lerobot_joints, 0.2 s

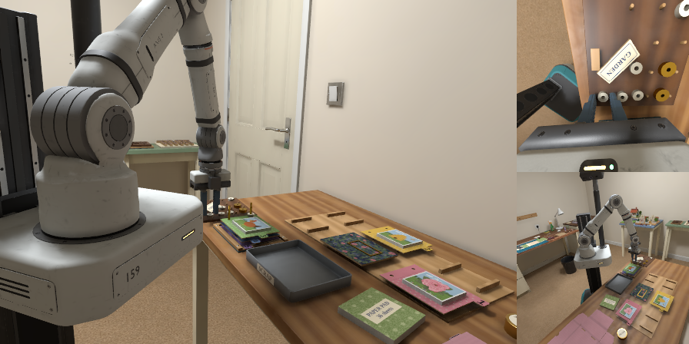R joints -92 41 119 1 19 134, 44 453 29, 0 1 -100, 67 74 0, 25. Torso joints 542. Base. Camera 477 -403 363, -31 93 -22, 94 32 4
{"j1.pos": -91.9, "j2.pos": 41.2, "j3.pos": 119.1, "j4.pos": 0.5, "j5.pos": 19.4, "j6.pos": 133.8, "grip.pos": 23, "t1.pos": 541.5, "forward.pos": 0.0, "left.pos": 0.0, "turn_left.pos": 0.0}

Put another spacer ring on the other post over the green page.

{"j1.pos": -91.9, "j2.pos": 42.4, "j3.pos": 118.9, "j4.pos": 0.6, "j5.pos": 18.3, "j6.pos": 133.7, "grip.pos": 23, "t1.pos": 541.5, "forward.pos": 0.0, "left.pos": 0.0, "turn_left.pos": 0.0}
